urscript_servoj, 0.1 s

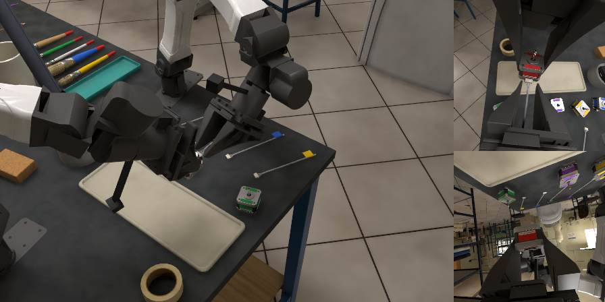R joints 33 -12 123 17 58 -23, 328 -34 1018, 27 81 -52, -95 31 -1, 42. L joints 24 19 92 64 45 96, 341 6 1022, -23 -67 -70, -94 34 -2, 27. Camera 663 -470 1581, -35 62 -70, 88 48 -2
servoj([0.5795, -0.2079, 2.1488, 0.2937, 1.0136, -0.4044]) # right
rq_move(113) # right
servoj([0.4259, 0.3323, 1.5988, 1.1147, 0.7838, 1.6765]) # left
rq_move(164) # left

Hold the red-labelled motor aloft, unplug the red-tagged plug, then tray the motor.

rq_move(147) # right
rq_move(172) # left
